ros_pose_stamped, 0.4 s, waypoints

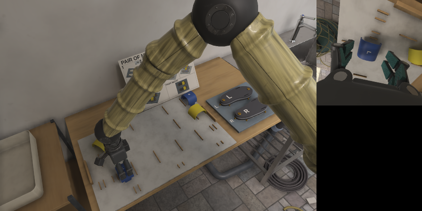R 748 -169 89, 0 0 -100, 81 -58 0, 85. Base. Camera 392 133 853, 33 -62 -71, -91 -41 -7
pose: {position: {x: 0.7475, y: -0.1686, z: 0.0890}, orientation: {x: 0.889, y: 0.458, z: 0.000, w: 0.002}}
gripper: {position: 0.0855}
base: {forward: 0.0000, left: 0.0000, turn_left: 0.000}

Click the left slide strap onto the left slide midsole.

pose: {position: {x: 0.7476, y: -0.1687, z: 0.0454}, orientation: {x: 0.889, y: 0.458, z: 0.000, w: 0.002}}
base: {forward: 0.0000, left: 0.0001, turn_left: 0.000}
